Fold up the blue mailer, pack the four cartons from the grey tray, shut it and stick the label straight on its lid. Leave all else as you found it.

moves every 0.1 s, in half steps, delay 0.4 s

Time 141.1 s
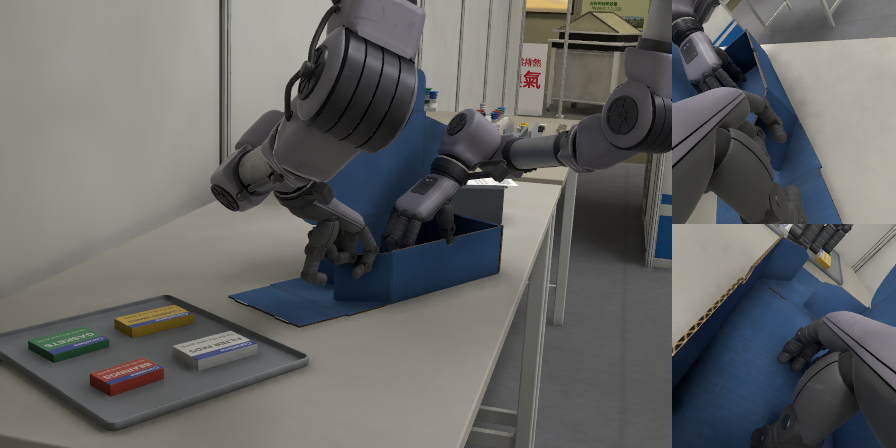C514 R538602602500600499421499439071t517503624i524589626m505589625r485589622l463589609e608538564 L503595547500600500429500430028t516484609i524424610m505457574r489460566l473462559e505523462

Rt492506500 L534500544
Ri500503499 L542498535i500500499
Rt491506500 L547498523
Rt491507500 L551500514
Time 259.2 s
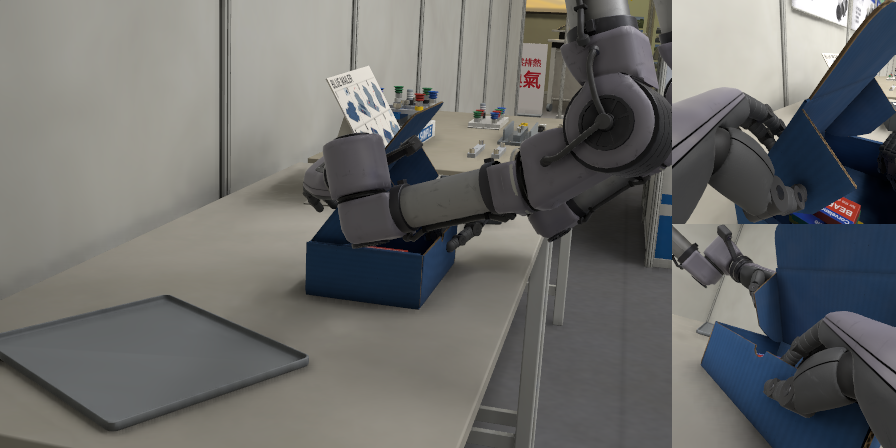C514 R546593595454571446429435475000t525546623i522563624m505550622r490538606l470556609e638532597 L510571565531571563557539428045t516479624i524417625m505420625r487424622l466424609e572530476

L509514494t500503500m500502500
Lt500500501i500504500m500504500r500501500
Lt500496500i500506500m500505500
Lt500495500
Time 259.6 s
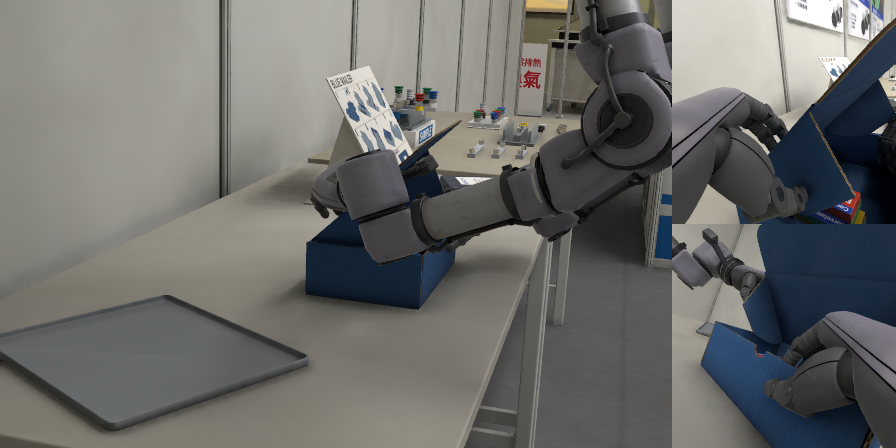C514 R546593595454571446429435475000t525546623i522563624m505550622r490538606l470556609e638532597 L513574564524572565554546430048t515480624i524416625m505419625r487423622l466424609e577529477

Rt495498501i499488496
R503508499t498499500i500496499 Lt500498500r500502499
R501502498t500499500i500501500
R502498497m500501500r500501500l500501500 Lt500501500i500504500r500501500
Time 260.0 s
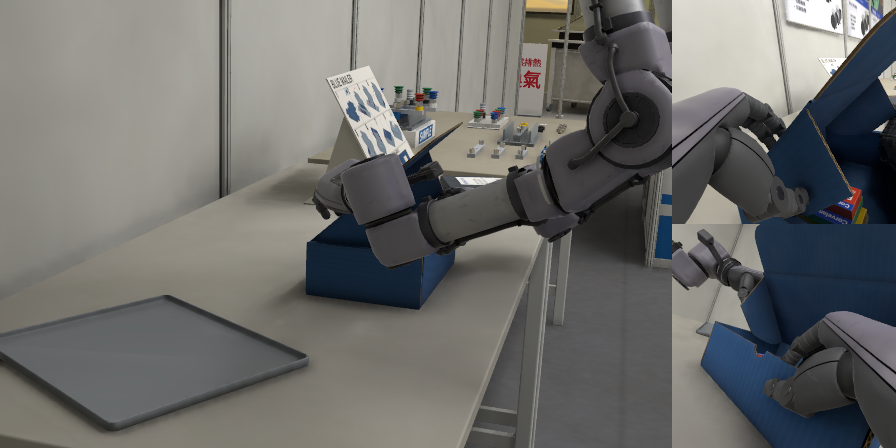C514 R546594595454571446429435475000t525547623i522563624m505550622r490538606l470556609e638532597 L513575564521572566553549430050t515481624i524415625m505417625r486422622l466424609e578529477

R502492494t499498500m500502500r500502500l500502500 Lt500502500m500504500
R499480490i500501500r500502501 Lt500503500i500503500
R502468489t497493501i500504500m500506501r499507505l499506500 Lt500503500m500503500
R520450484503504499500t495486501i501509500m500510502r499515509l499506500
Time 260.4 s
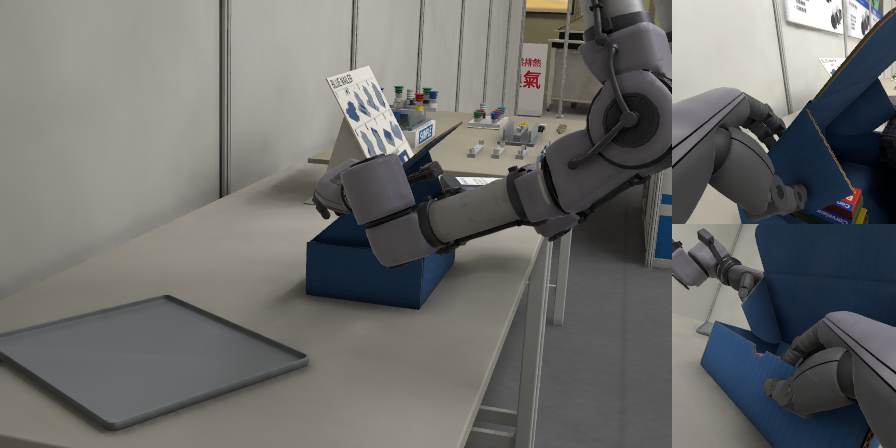C514 R546593595455571446428435475000t526546623i522564625m505550622r490538606l470556609e639532597 L513575564521572566553549431048t515479624i524415625m505417625r486422621l466424609e578529477

R545442479503508499500t492480501i501513500m500514502r498521510l498511500
R575458473500506500500t493482501i501516500m500515502r498523509l497516499 L506510499t500497500i500505501m500504500r500501500
R591480478500502500500t495486500m500514501r498522506l497514500 Lt500503501i499507501m500502500r500498500l499496500
R580480509502500494500t498489500i501510500m500513501r499516504l498511500 Lt500504500i499507500m500503500
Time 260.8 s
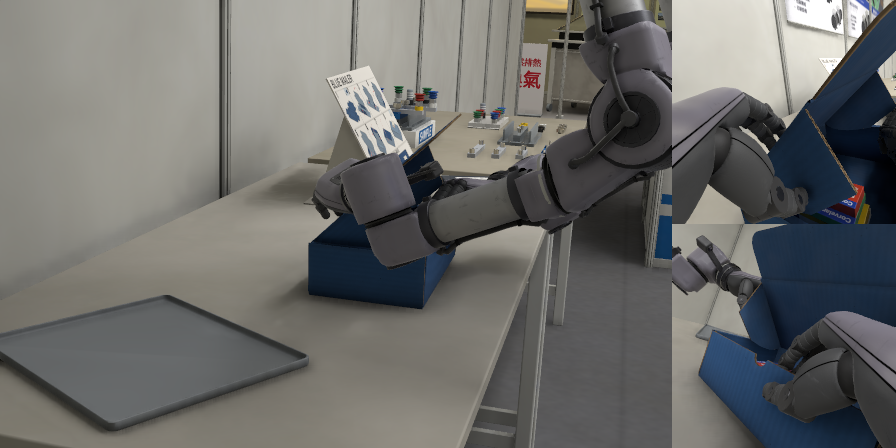C514 R546590594455571447428435475001t524543623i522566625m505552622r489541608l470558609e641531595 L513575563521572566553549431050t515481624i524415625m505418625r486422622l466424609e578529477

R555470543502500489500t499489500i501508500m500512500r499516502 Lt500504500i499508500
R524462573504500486500t499488500i501510500m500512500r499516501l498508500
R500456588505500484500t499488500i501510500m500512500r499515500l498510500 Li499507500
R488454595504500483500t500488500i501510500m500512500r499514500l498511499 Li499507499
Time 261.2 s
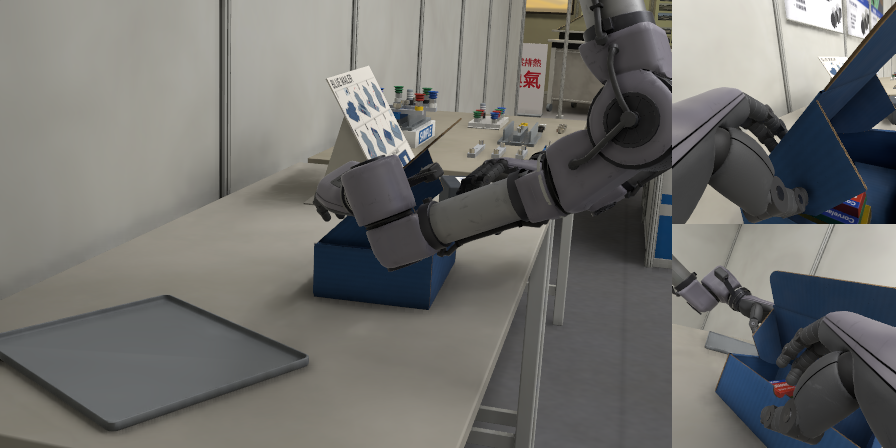C514 R563580589453573450426436477041t516521624i524583625m505572625r487570620l466576609e657521589 L513576563521572566553548430050t515483625i524417626m505419626r486422622l465422609e578529477

R487456597505500482500t500488500i501511500m500511500r499512500l498509498
R489456598507500483500t500488500i501509499m500511500r499511500l498508497
R490458589505500484500t500489499m500511500r499510500l498508496 Lm500499500
R493474555504500491500t500490499m500511500l498508496
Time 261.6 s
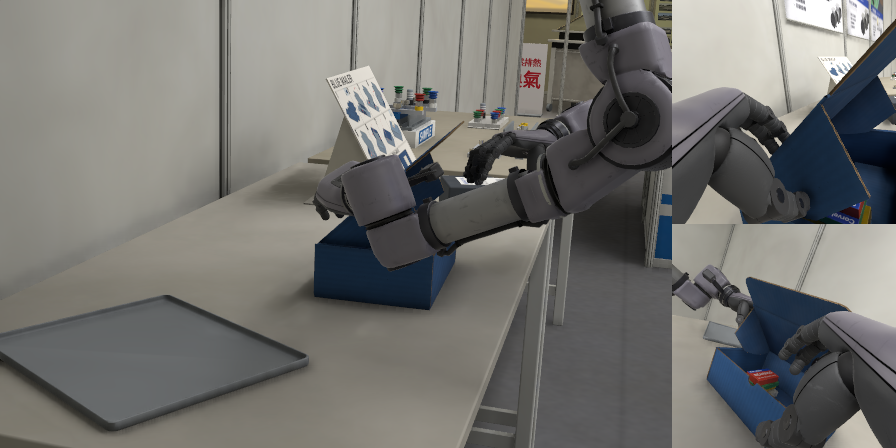C514 R567572603460578452421444475065t515509624i525594625m505585625r486587622l464585609e668514606 L513576563521572566553548430050t515486624i524419626m505421625r486421622l465420609e578529477

Rr500505500
R499502497r500502500l499505497
R501502498 Li500504500
Li500503500
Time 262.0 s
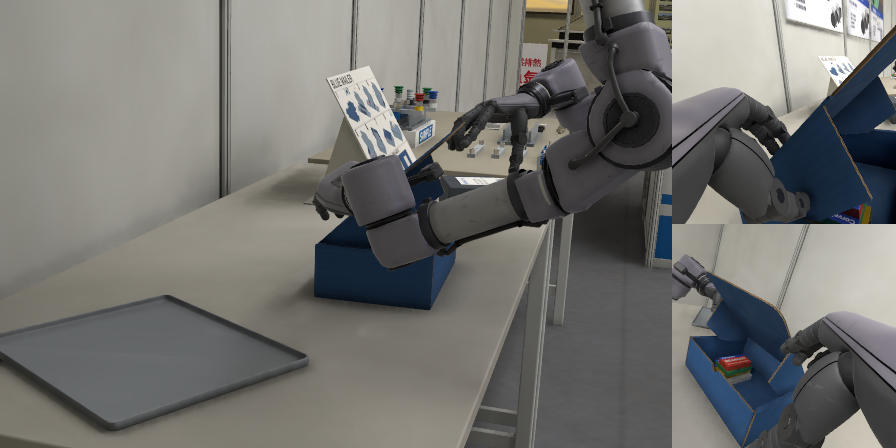C514 R565562624472584454414456473092t515494624i526603625m505599625r484602622l462596606e669505635 L513576563521572566553548430049t515486624i523421625m505421625r486421622l465420609e578529477

hold
Li500502500
R503502499 Li500502500
Li500501500
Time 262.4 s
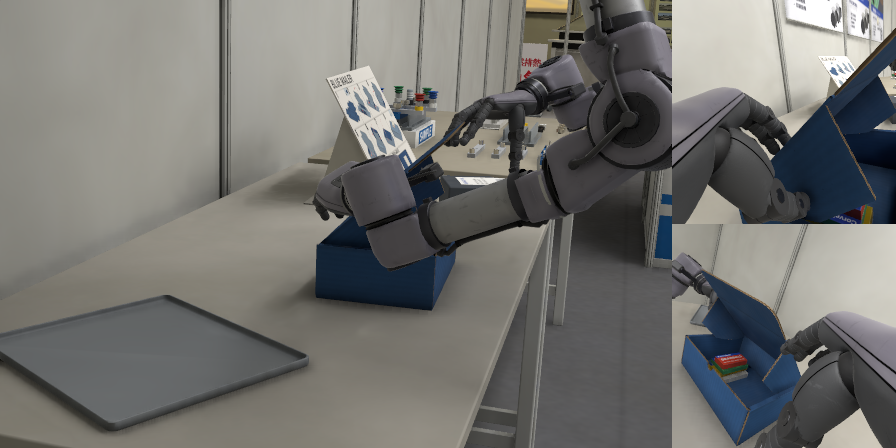C514 R565562626472585455414457472096t515488623i526602625m505606625r484606622l461599605e669504638 L513576563521572566553548430049t515486624i523423625m505421625r486421622l465420609e578529477

R502500501
Li500501500
Li500501500
hold
hold
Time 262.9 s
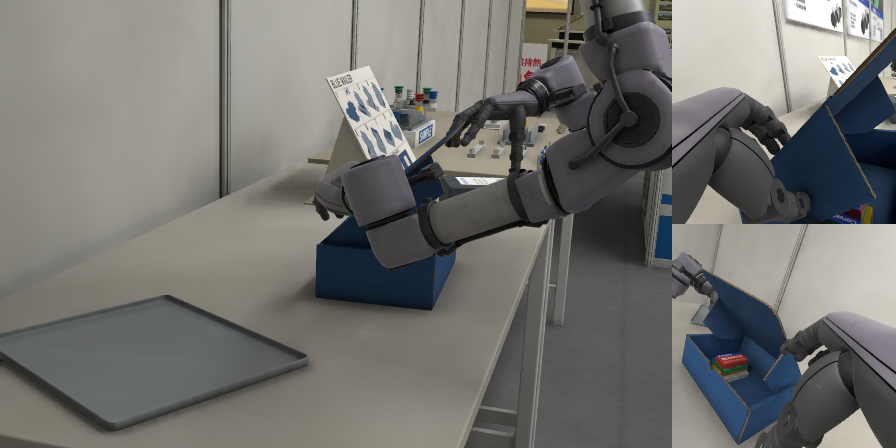C514 R565562626472585455414457473096t515488623i526602625m505606625r484606622l461599605e669504638 L513576563521572566553548430050t515486624i523422625m505421625r486421622l465420609e578529477

Li500501500
hold
hold
Li500501500
hold
Li500500501
hold
Li500501500
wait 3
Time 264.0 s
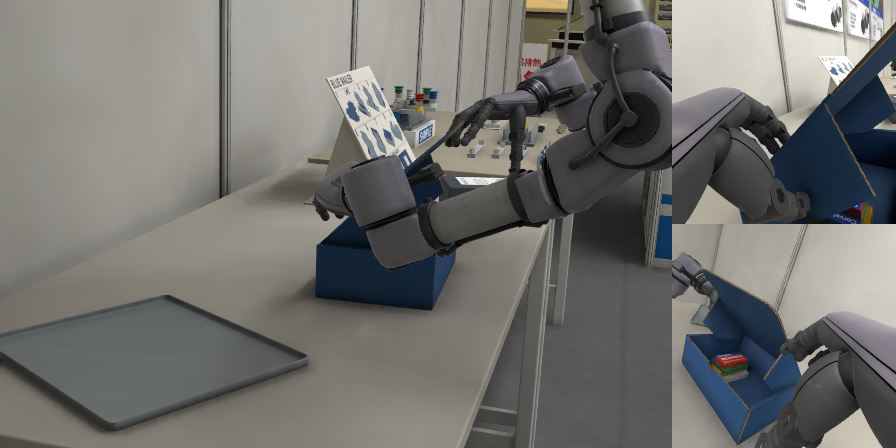C514 R565562626472585455414457472096t515488623i526602625m505606625r484606622l461599605e669504638 L513576563521572566553548430050t515486624i523421625m505421625r486421622l465420609e578529477

hold
hold
Li500502500
hold
hold
Li500503500
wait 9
Li500503499
hold
hold
Li500504500
hold
hold
hold
hold
hold
hold
Li500504501
hold
hold
hold
Li500503499
hold
hold
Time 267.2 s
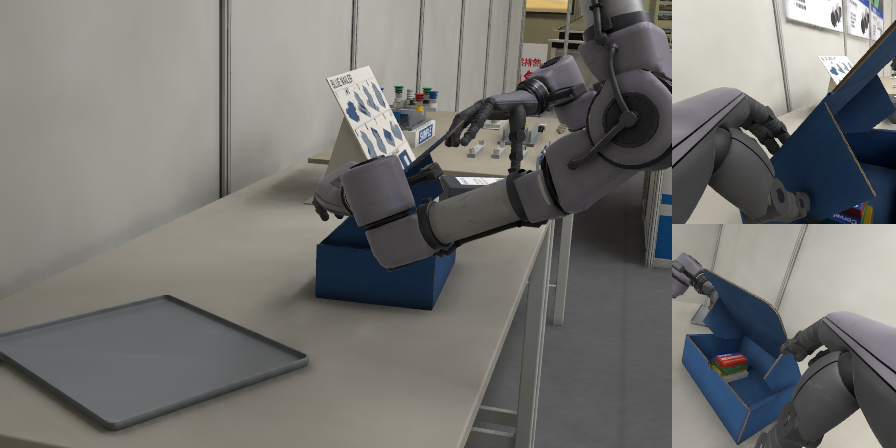C514 R565562626472585455414457472096t515488623i526602625m505606625r484606622l461599605e669504638 L513576563521572566553548430050t515486624i523421626m505421625r486421622l465420609e578529477

hold
hold
hold
hold
hold
hold
hold
hold
hold
Li500502500
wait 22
L510504495486496503500
L521508490474492507500
L519506489470498509500
L512504493469510511500
L504502498471516512500i500504499
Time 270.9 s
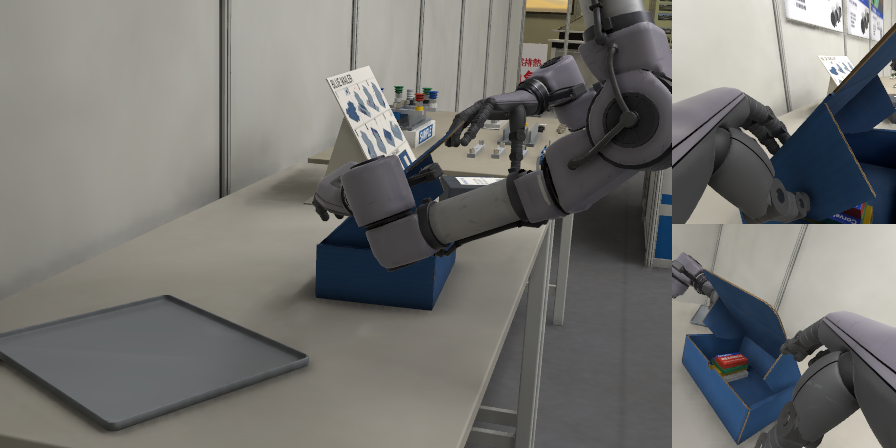C514 R565562626472585455414457472096t515488623i526602625m505606625r484606622l461599605e669504638 L513576563521573565553547430050t515486624i523421625m505421625r486421622l465420609e578529477

L504504498473518511500
L504504498473522511500i500505499
L504506498475524512500
L503506499477524514500i500505500
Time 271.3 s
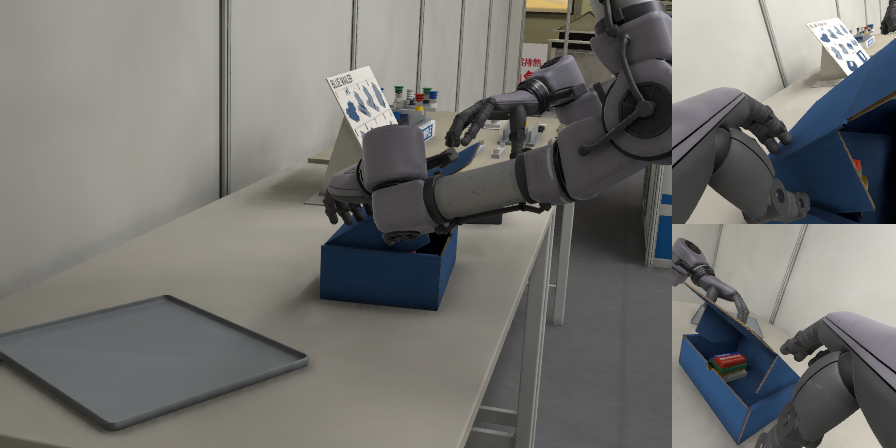C514 R565562626472585455414457472096t515488623i526602625m505606625r484606622l461599605e669504638 L516578561516587546548534419051t515486624i524420625m505420626r486421622l465420609e580526473

L503506502478524515500
L502508501481524514500
L502510501483526515500
L502512501485528516500i500503501
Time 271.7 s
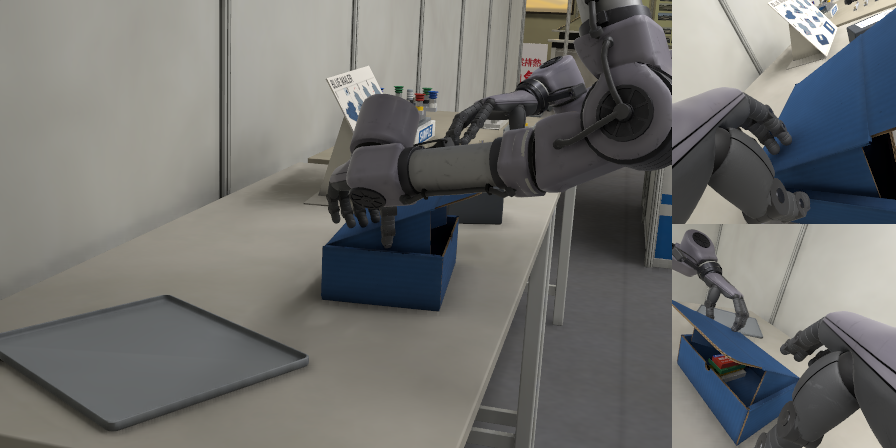C514 R565562626472585455414457472096t515488623i526602625m505606625r484606622l461599605e669504638 L517579560512596526532521408051t515486624i523420625m505420625r486421622l465420609e575527472

L502510501486528515500
L500506500492518509500
hold
hold
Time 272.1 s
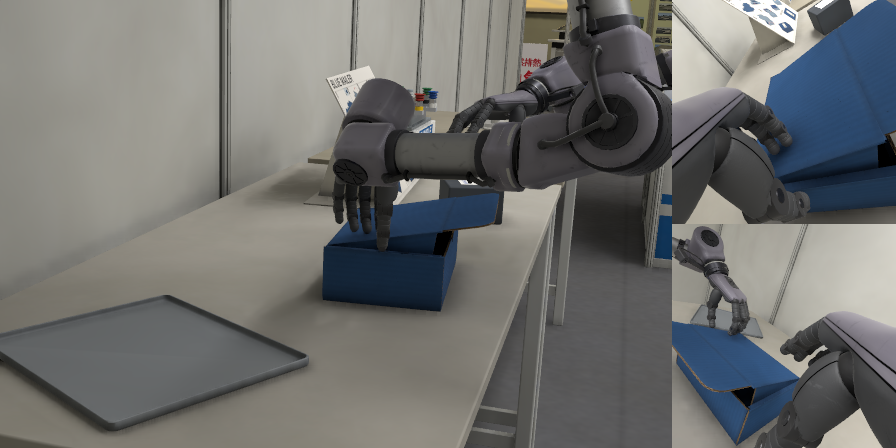C514 R565562626472585455414457472096t515488623i526602625m505606625r484606622l461599605e669504638 L517581560504599511512510401050t515486624i523422625m505420625r486421622l465420609e573530476

Li500502499
Li500501499
hold
hold
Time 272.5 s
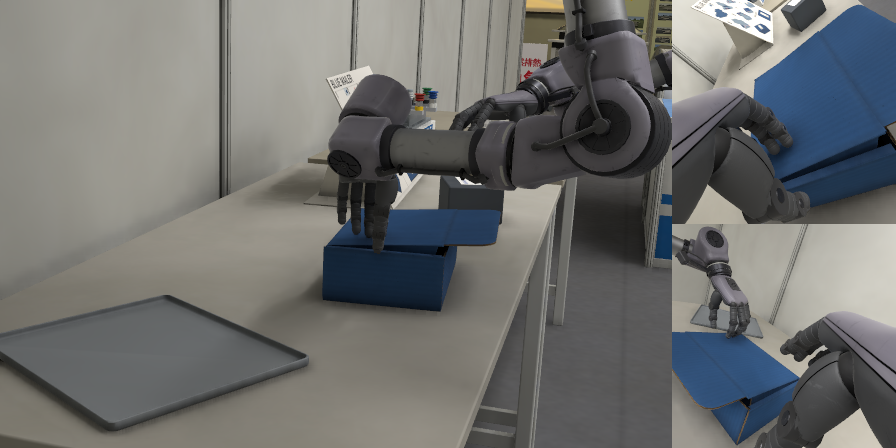C514 R565562626472585455414457472096t515488623i526602625m505606625r484606622l461599605e669504638 L517582559500600506500506400050t515486624i523422626m505420625r486421622l465420609e572531479

L500500500
Li500500501
Li500499500
hold
R497500501 L500502500497500498500
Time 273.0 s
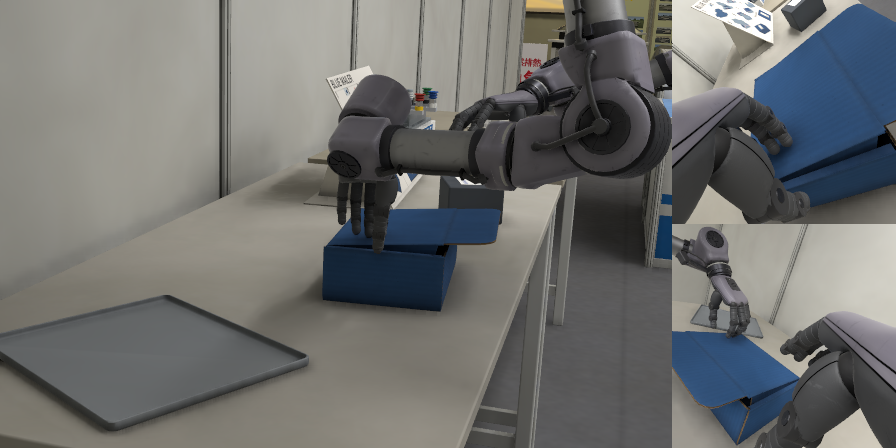C514 R565562626472585455414457472096t515488623i526602625m505606625r484606622l461599605e669504638 L517582559500600506501506400050t515486624i523422625m505420625r486421622l465420609e572531479

hold
hold
hold
Li500499501
hold
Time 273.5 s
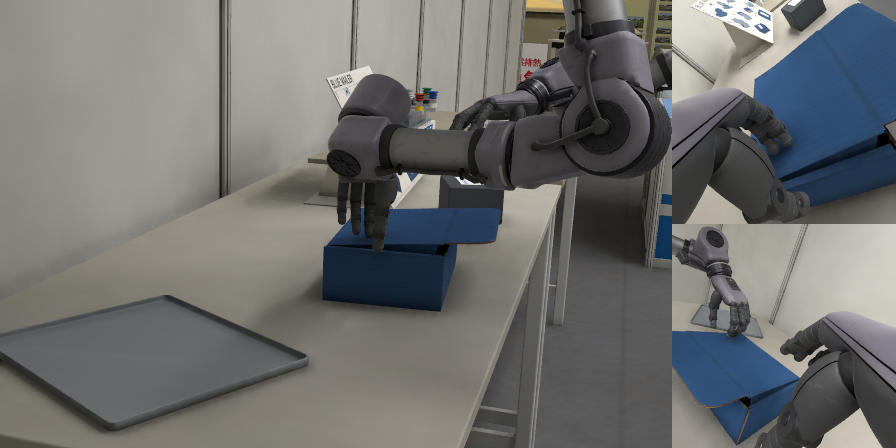C514 R565562626472585455414457472096t515488623i526602625m505606625r484606622l461599605e669504638 L517582559501600505501505400050t515486624i523422625m505420625r486421622l465420609e572532480

hold
R498500499 Li500498500
hold
R500498500
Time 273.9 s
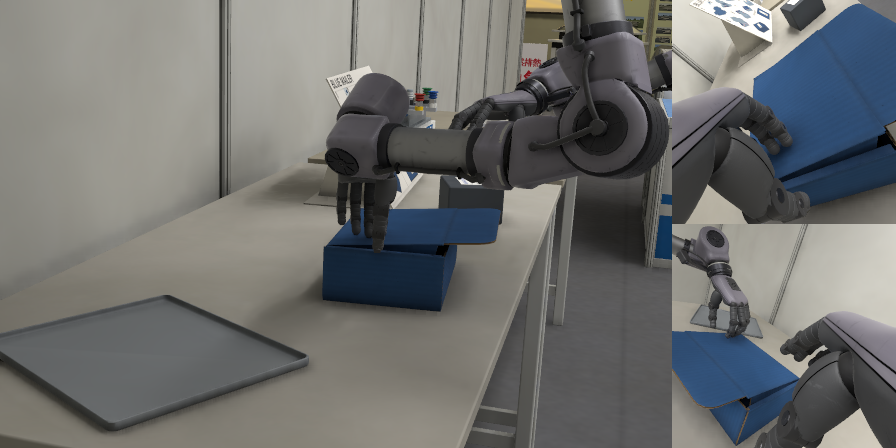C514 R565562626472585455414457472096t515488623i526602625m505606625r484606622l461599605e668504638 L517582559501600505501505400050t515486624i523422625m505420625r486421622l465420609e571532480

Li500498500
hold
hold
Li500498500
